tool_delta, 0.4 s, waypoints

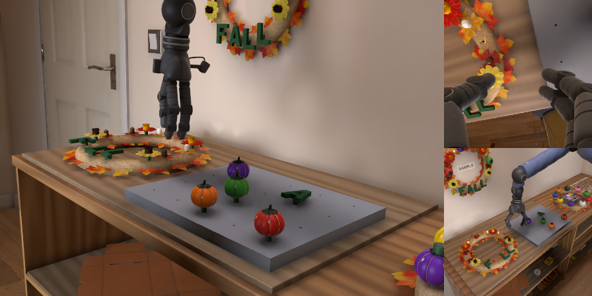R -117 222 1119, -8 100 4, 36 7 -93, 70, tips 0 -47 177, 15 45 178, -15 45 178. Camera 372, 1 24 97, 100 -3 0

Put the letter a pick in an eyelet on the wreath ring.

R567605487510495551501t500500500i500501500m500500500
